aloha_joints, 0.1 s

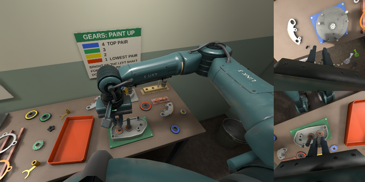R joints 88 20 -94 111 -93 86 -83, 360 -17 101, 0 0 -100, 9 100 0, 14. L joints 95 98 -101 79 -88 83 -52, 308 652 95, 2 -1 -100, -55 -84 0, 22. Torso joints 352. Base. Camera 108 -22 496, 70 -20 -69, -27 -96 0
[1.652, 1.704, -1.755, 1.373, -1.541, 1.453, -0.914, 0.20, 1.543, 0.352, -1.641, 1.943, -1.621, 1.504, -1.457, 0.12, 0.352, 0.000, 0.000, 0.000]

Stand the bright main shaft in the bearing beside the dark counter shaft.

[1.600, 1.637, -1.793, 1.161, -1.489, 1.385, -1.003, 0.20, 1.543, 0.351, -1.640, 1.943, -1.620, 1.505, -1.457, 0.00, 0.352, 0.000, 0.000, 0.000]
